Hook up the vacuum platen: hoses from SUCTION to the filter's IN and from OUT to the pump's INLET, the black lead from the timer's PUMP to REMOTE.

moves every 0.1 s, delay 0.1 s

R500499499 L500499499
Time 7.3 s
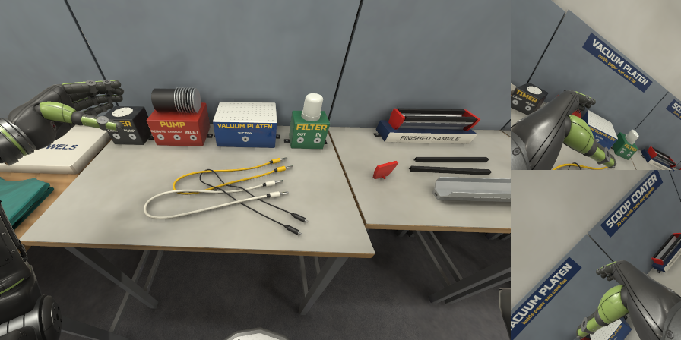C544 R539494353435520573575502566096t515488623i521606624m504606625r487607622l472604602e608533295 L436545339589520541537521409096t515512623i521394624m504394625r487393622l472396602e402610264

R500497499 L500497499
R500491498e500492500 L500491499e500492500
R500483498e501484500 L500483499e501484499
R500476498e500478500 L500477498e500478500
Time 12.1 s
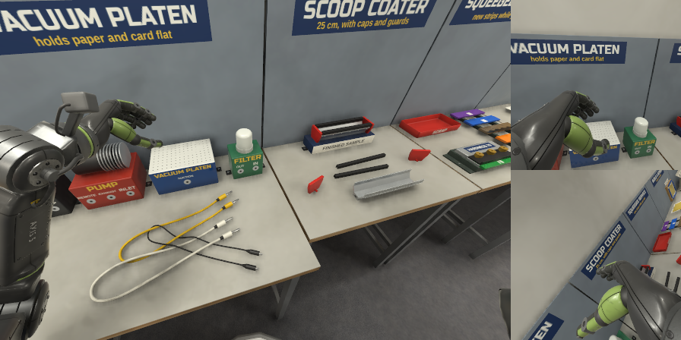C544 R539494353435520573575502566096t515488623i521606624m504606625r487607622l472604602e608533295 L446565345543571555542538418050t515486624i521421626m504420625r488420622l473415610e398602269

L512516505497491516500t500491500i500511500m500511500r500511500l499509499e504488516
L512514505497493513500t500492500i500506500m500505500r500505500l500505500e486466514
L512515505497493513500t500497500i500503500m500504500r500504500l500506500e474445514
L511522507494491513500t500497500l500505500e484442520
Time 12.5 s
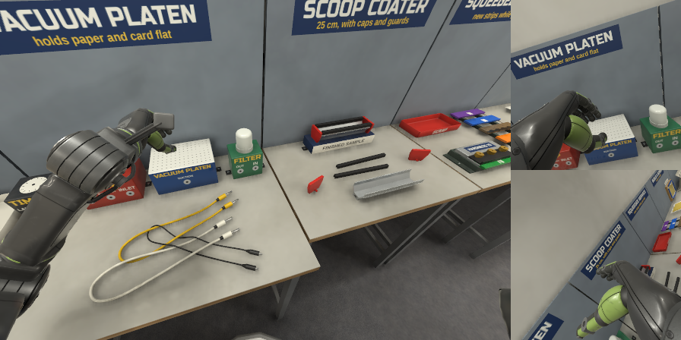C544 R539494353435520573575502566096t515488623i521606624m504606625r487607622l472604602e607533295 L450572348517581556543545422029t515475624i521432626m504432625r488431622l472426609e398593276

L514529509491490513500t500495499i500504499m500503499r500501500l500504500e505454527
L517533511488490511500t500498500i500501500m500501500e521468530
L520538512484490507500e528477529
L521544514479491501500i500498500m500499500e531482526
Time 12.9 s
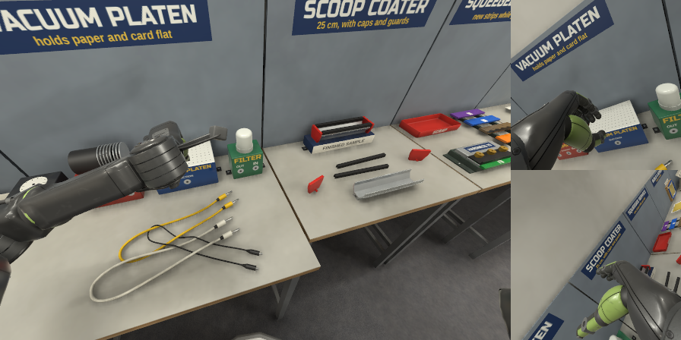C544 R539494353435520573575502566096t515488623i521606624m504606625r487607622l472604602e608533295 L456586352495589545547541422023t515472624i521435625m504434625r488433622l472430609e398573287

L519545515476492495500e528484521
L517546514476492491500e526487517
L515546513479494490500e523493513
L513546512484496491500
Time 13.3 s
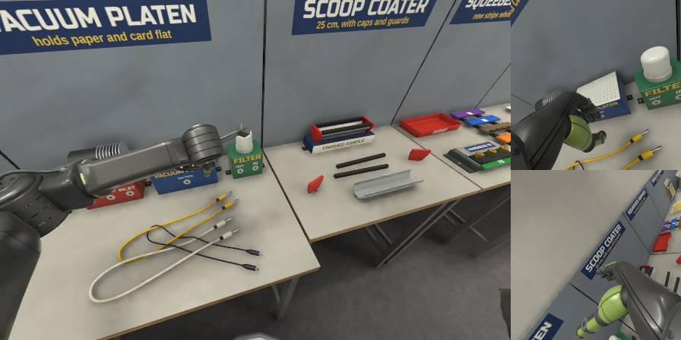C544 R539494353435520573575502566096t515488623i521606624m504606625r487607622l472604602e607533295 L463604357497599515558514420025t515473624i521433625m504433625r488432622l472431609e410566296

L511547509491498495500
L509546505
L505537503
L502525501
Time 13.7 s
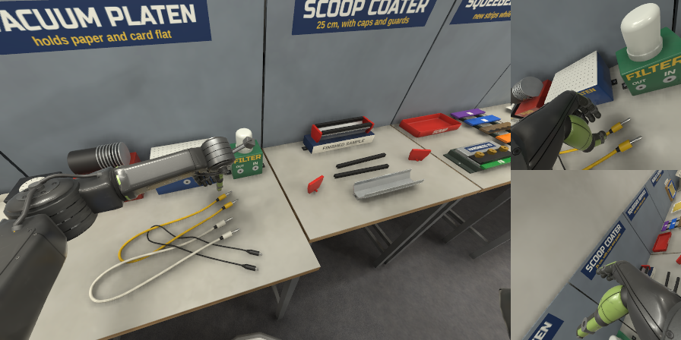C544 R539494353435520573575502566096t515488623i521606624m504606625r487607622l472604602e607533295 L469627361504600499561496421025t515473625i521433625m504433625r488432622l472431609e418572298

L500512499
hold
hold
hold
hold
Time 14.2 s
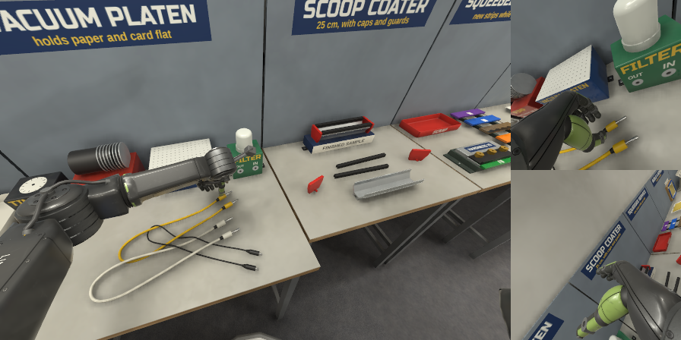C544 R539494353434520573575502566096t515488623i521606624m504606625r487607622l472604602e607533295 L469632361504600500561497421025t515473625i521433625m504433625r488432622l472431609e419575298

hold
L499498498
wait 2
L499508501500497499500
L500519502500495499500
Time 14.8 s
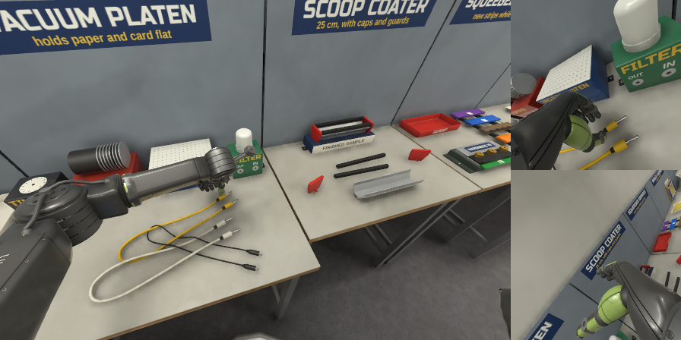C544 R539494353435520573575502566096t515488623i521606624m504606625r487607622l472604602e607533295 L469632361504600500562497421025t515473625i521433625m504433625r488432622l472431609e419575298

L501523501500496500500
L500520500501498500500
L499516499
L499512499
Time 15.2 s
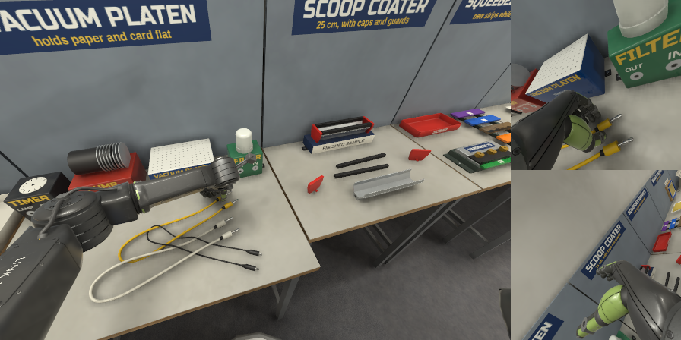C544 R539494353435520573575502566096t515488623i521606624m504606625r487607622l472604602e607533295 L469642362505600500566497425025t515473625i521433625m504433625r488432622l472431609e422579298

L499506499
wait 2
Lm500500501
L499500499t500494500i500504500m500504501r500505500l500505500
L499501499
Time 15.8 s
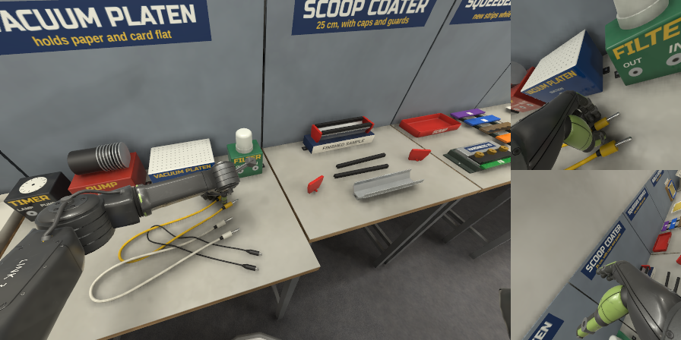C544 R538494353434520573575502566096t515488623i521606624m504606625r487607622l472604602e607533295 L469644362505600500565497424025t515473625i521433625m504433625r488432622l472431609e422581297

L499503499i500504500m500505500r500505500l500505500
Lt500495500i500504500m500505500r500505500l500505500
Lt500495500i500504500m500505500r500505500l500505500
Lt500495500i500505500r500505500l500505500
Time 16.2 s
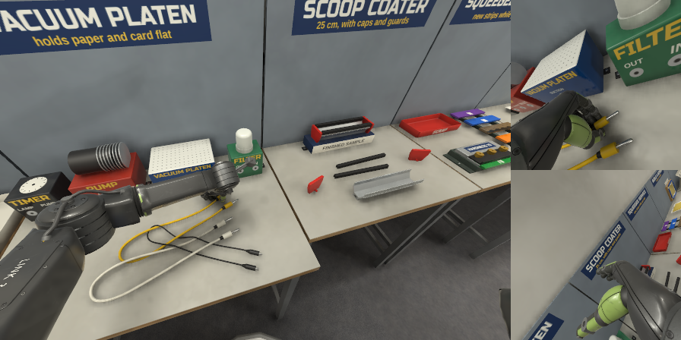C544 R538494353435520573575502566096t515488623i521606624m504606625r487607622l472604602e607533295 L469644363505600501566498425014t515467625i521437625m504439625r488438622l472437609e423581298

Lt500494498i500502499m500501500r500504500
Lt501483494i500508497m500503498l500502500
Lt503473488i499513495m500506497
Lt503470486i499516494m500508497r500502500l500502500
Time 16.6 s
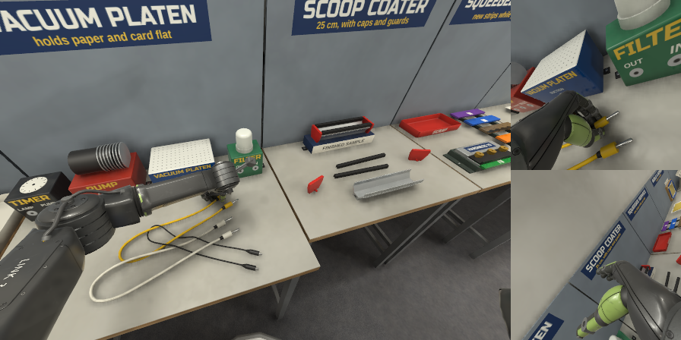C544 R539494353435520573575502566096t515488623i521606624m504606625r487607622l472604602e607533295 L469644363505600501566497425011t515465625i521438625m504440625r488444622l472441609e423581298

hold
Lt503472487
L500503498
L500501498
L499491497
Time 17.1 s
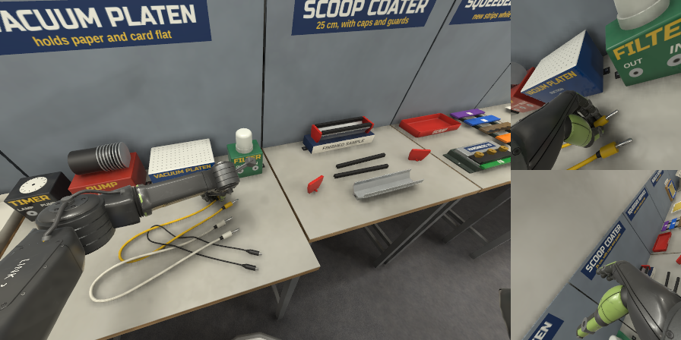C544 R539494353435520573575502566096t515488623i521606624m504606625r487607622l472604602e607533295 L469644363505600501566498424009t515463624i521438625m503441625r487444622l472443609e423581298

L497479496
L488466492
L479460486
L469461480e466486489
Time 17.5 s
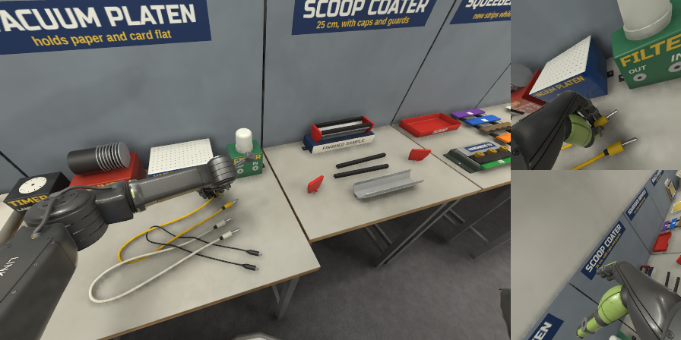C544 R538494353435520573575502566096t515488623i521606624m504606625r487607622l472604602e607533295 L467637360505600500566497424009t515463624i521438625m503440625r487444623l472443609e419577297

L463466476500498499500
L458472474500493497500
L457477473500487494500
L456484473500482493500
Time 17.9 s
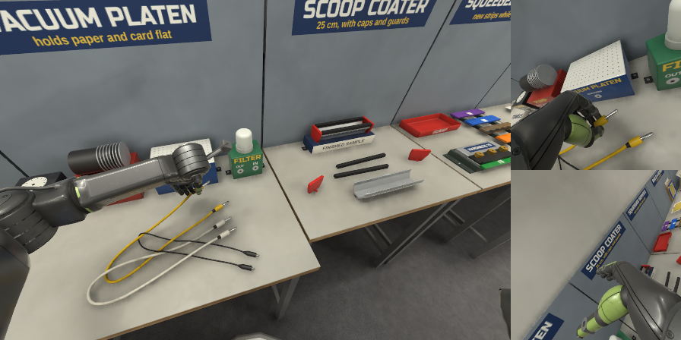C544 R538494353434520573575502567096t515488623i521606624m504606625r487607622l472604602e608533295 L453622352507600501569496428009t515463624i521438625m503440625r487444622l472443609e402571290

L457490474500480492500
L460496476499479491500
L462501477499479491500
L464506479498480491500
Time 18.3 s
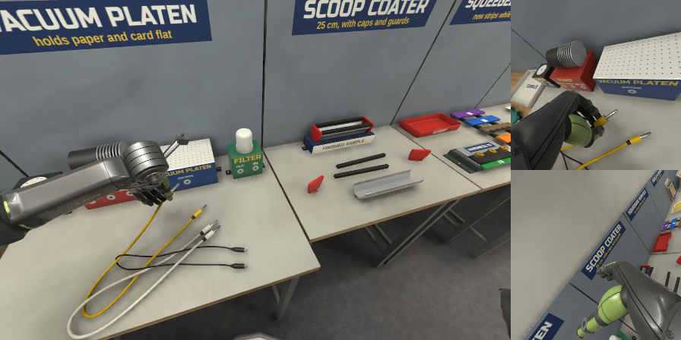C544 R539494353434520573575502566096t515488623i521606624m504606625r487607622l472604602e608533295 L437617342517598505584488447009t515463624i521438625m503440625r487444622l472443609e388570278

L465508481497480490500
L466511482497480490500
L468514483497480490500
L470516485496481490500
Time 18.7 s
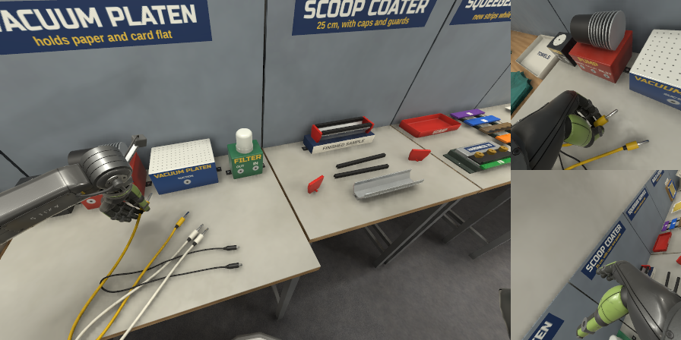C544 R539494353434520573575502566096t515488623i521606624m504606625r487607622l472604602e608533295 L420621333530595510594472479009t515463624i521438625m503440625r487444622l472443609e379571266

L472517487495481490500
L475517490495482490500
L478516493495483490500
L483513497495486491500
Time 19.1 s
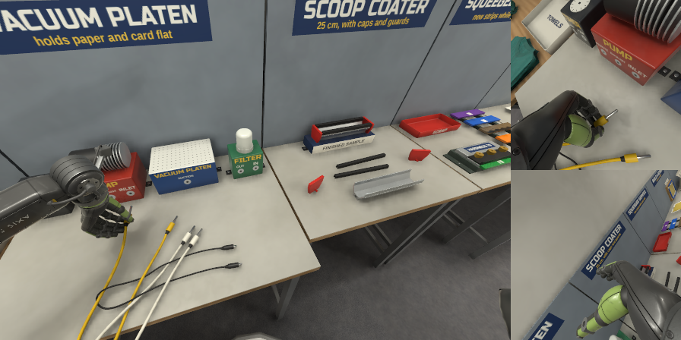C544 R539494353435520573575502566096t515488623i521606624m504606625r487607622l472604602e608533295 L410627328540591514591459505009t515463624i521438625m503440625r487444622l472443609e375572257

L489510501496490493500
L495505501498495497500
L499501500
L501499499500499500500
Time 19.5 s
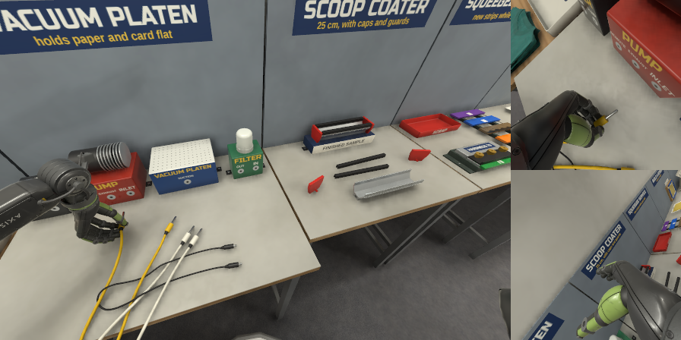C544 R539494353435520573575502566096t515488623i521606624m504606625r487607622l472604602e608533295 L403633328547587516583450524009t515463624i521438625m503440625r487444623l472443609e374573255

hold
hold
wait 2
L502499499
hold
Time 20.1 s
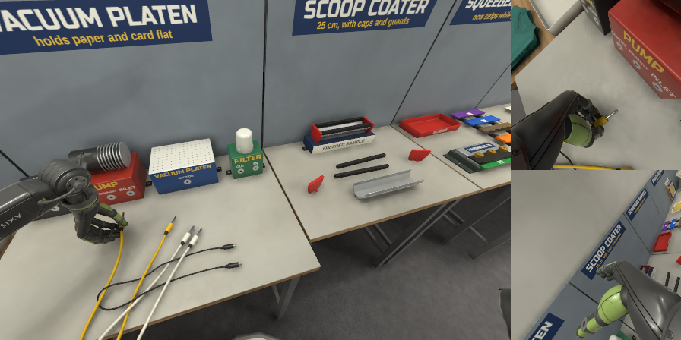C544 R539494353435520573575502566096t515488623i521606624m504606625r487607622l472604602e608533295 L403633328547587517583450525009t515463624i521438625m503440625r487444623l472443609e374573255

hold
hold
L498501509501501500500
L495503519502502500500
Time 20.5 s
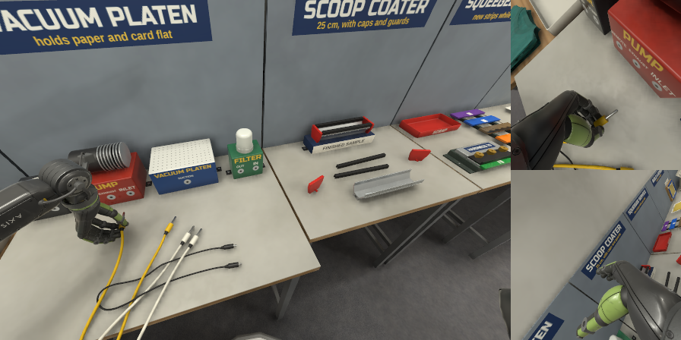C544 R539494353435520573575502566096t515488623i521606624m504606625r487607622l472604602e608533295 L403633328547587517583450525009t515463624i521438625m503440625r487444623l472443609e374573255

L492504527503503501500
L491504531
L491503531502501501500
L493501528
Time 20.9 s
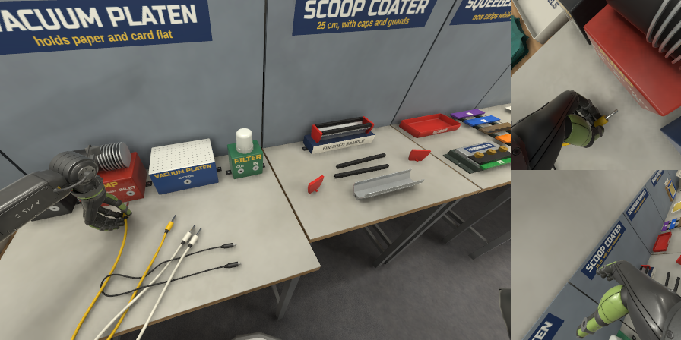C544 R539494353435520573575502566096t515488623i521606624m504606625r487607622l472604602e608533295 L400636340547586517584450520009t515463624i521438625m503440625r487444623l472443609e378575262

L495499520
L496498513500500500500
L497499510
L498499508
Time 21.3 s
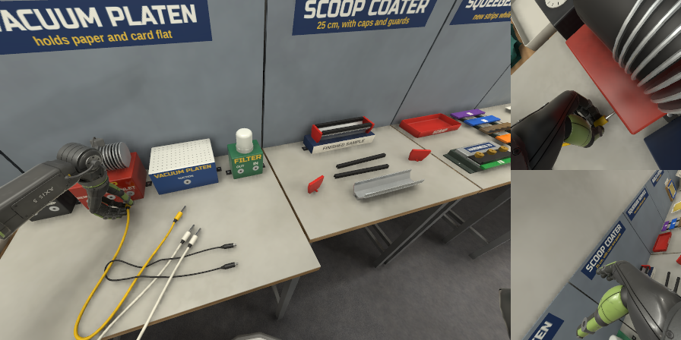C544 R539494353435520573575502566096t515488623i521606624m504606625r487607622l472604602e608533295 L397636348547586518584450520009t515463624i521438625m503440625r487444622l472443609e383576269

L499498505
hold
hold
hold
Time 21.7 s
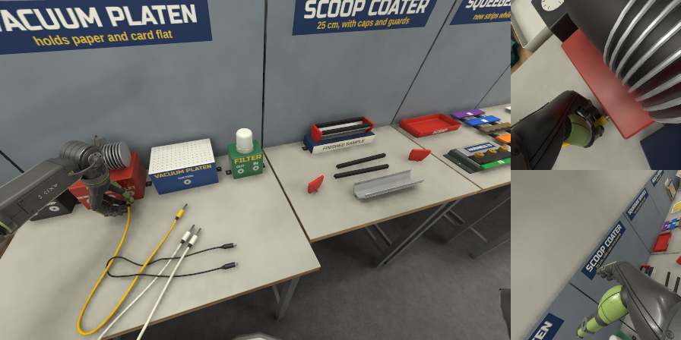C544 R539494353435520573575502566096t515488623i521606624m504606625r487607622l472604602e608533295 L397636351547586518584450520009t515462624i521437626m503440625r487444622l472443609e384576271

L500498502t505461478i499525490m501512495
L499498504t507456472i499528487m501514493
L499497506
L499497507t507456471i499529487m502515493l500501500
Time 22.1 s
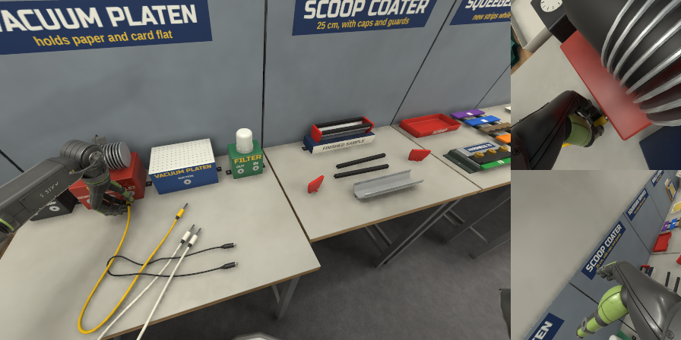C544 R539494353435520573575502566096t515488623i521606624m504606625r487607622l472604602e608533295 L396636352547586517584450520008t515461623i520437626m503440625r487444622l472443609e385576272

L499497508m502515493
L498497508
L498497508
L499496509
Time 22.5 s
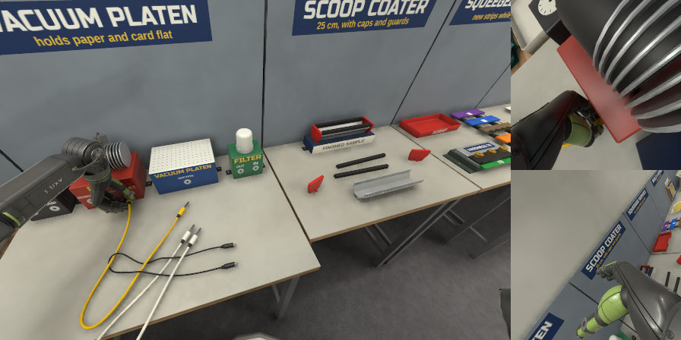C544 R538494353435520573575502566096t515488623i521606624m504606625r487607622l472604602e608533295 L396636354547587517584450520008t515461623i520437626m503440626r487444623l472444609e386575275

L498496511
L498496513
L498496514
L497495516
